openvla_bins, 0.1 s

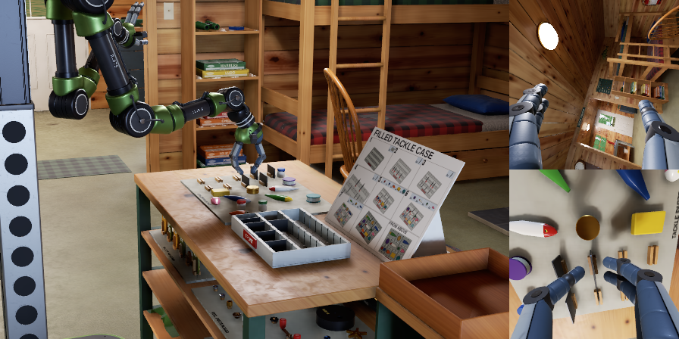R -25 -2 2484, -6 97 23, -95 1 -31, 26, tips 0 -22 145, 12 21 147, -12 21 147. L -424 -548 2921, 35 -51 79, 9 85 51, 126, tips 0 75 145, 12 -74 147, -12 -74 147. Base. Camera 718, 1 -97 -26

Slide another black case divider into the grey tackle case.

128 128 129 129 127 129 53 128 128 128 128 128 128 128 128 128 128 128 128 128 128 128 255 128 128 128 128 128 128 128 128 128 128 128 128
